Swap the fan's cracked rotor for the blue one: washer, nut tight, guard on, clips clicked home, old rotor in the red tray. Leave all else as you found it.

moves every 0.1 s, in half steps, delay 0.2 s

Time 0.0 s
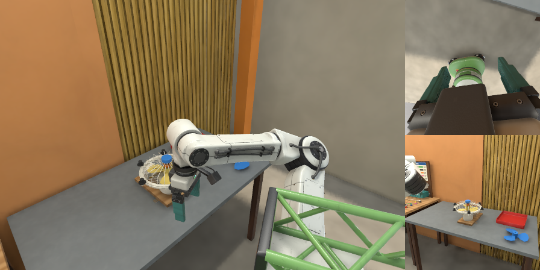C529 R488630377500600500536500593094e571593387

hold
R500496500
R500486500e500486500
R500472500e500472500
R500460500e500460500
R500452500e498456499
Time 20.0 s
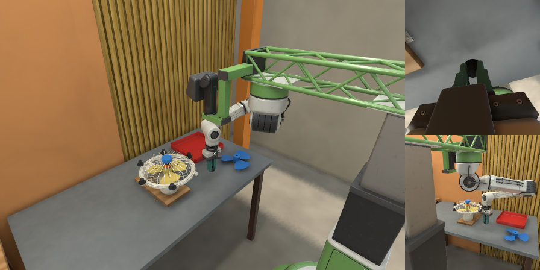C529 R512704517500600500585500552018e583615548

R507546510501510499500
R501536501501504501500
R501528499501502501515
R500514500500500500500
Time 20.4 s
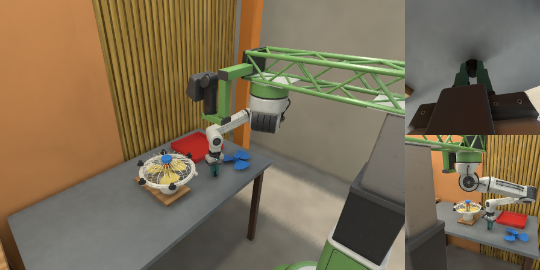C529 R515716522501600500591499541018e585621546

hold
hold
hold
hold
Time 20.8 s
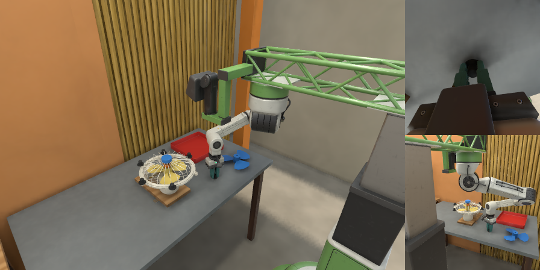C529 R515719522500600500591500541029e585622546

hold
hold
R500466500e510486501
R500430500
R500406497500502500500
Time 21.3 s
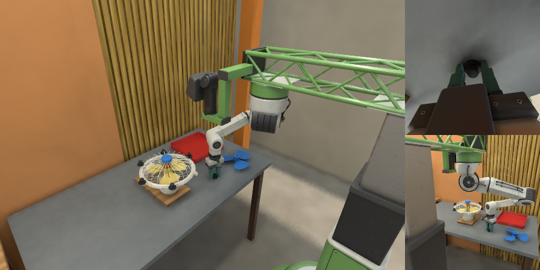C529 R515716521500600500591500541033e585621546

R494396492500504500500
R486390483500504500500e497442511
R479392473500504500500
R472402460500504500500
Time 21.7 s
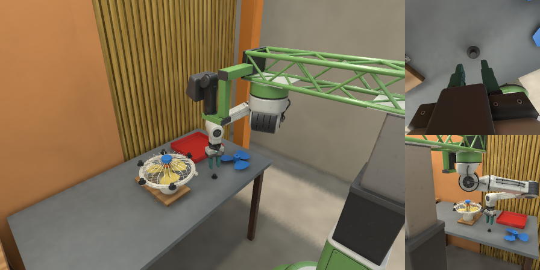C529 R514694520500600500592500539033e587608549

R460410449499506499500
R451424436
R443438426500504500500
R438454418500504500500
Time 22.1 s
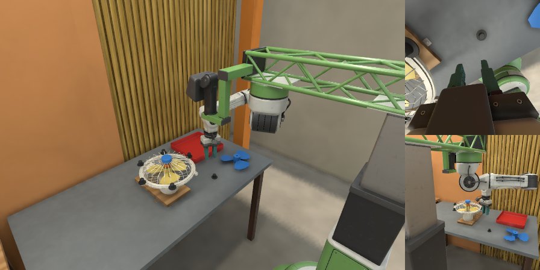C529 R506675509500600500593500536033e575599552

R435464415500504500500
R434468414500504500500
R434470414500506500500e367502480
R434470414
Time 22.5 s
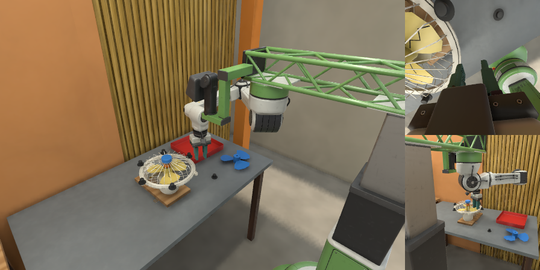C529 R493667492500600501594499533033e548597552

R434470414499504501500
R435470412499504501500
R434472414500504500500
R434474414500504500500
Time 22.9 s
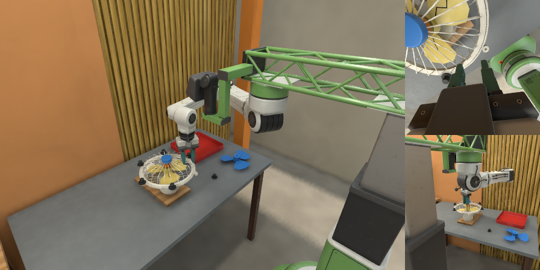C529 R478660473500600500596500530033e521596544

R436484417499504501500
R455522438499504501500
R473564465
R489584486
